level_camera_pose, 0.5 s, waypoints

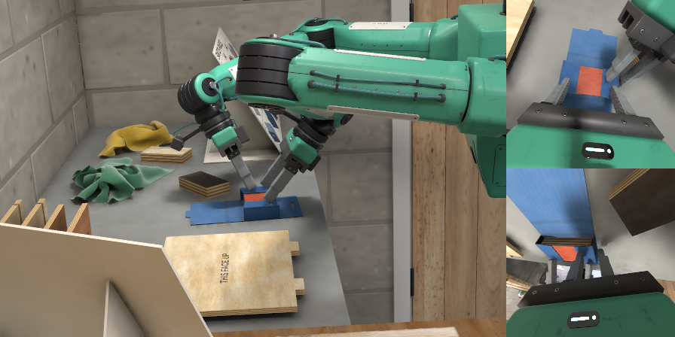R -39 544 1636, 44 87 -21, -6 27 96, 28. L 0 539 1585, -63 77 -4, -6 0 100, 79. Base. Camera 582, -2 30 95, 100 6 0
R490636659544587479494527596028 L500635646437577496494500600079 B500500500

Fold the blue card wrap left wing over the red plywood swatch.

R483632656532591474522519596025 L500636646428569495494501600079
